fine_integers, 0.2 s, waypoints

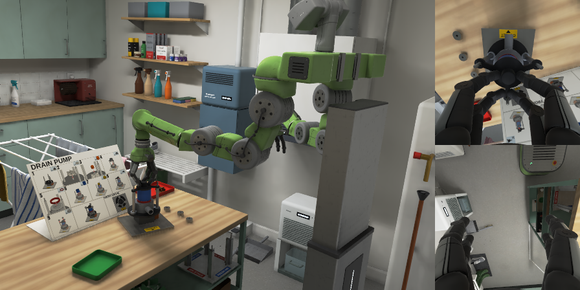R 465 -394 210, 0 0 -100, 0 100 0, 126, tips 18 -74 147, 18 74 147, -18 74 147, -18 -74 147. L 612 302 176, 0 0 -100, 26 97 0, 25, tips 19 22 146, 18 -20 146, -18 -10 146, -18 7 146. Base. Camera -624 1213 759, 65 -71 -26, -73 -68 5
46511,-39360,20965,-8,-31395,-21,12610,1843,-7383,14668,1842,7365,14673,-1842,7365,14673,-1842,-7364,14674,61210,30153,17626,-4047,-31110,-3,2537,1863,2174,14625,1842,-1962,14618,-1842,-1031,14627,-1842,720,14608,0,0,0

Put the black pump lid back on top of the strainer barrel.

46525,-39352,20962,-7,-31394,-26,12610,1843,-7381,14668,1842,7362,14675,-1842,7362,14675,-1842,-7362,14675,61214,30150,17584,-4044,-31112,-3,3496,1863,2574,14625,1842,-2562,14618,-1842,-2225,14634,-1842,2820,14508,1,-21,-1
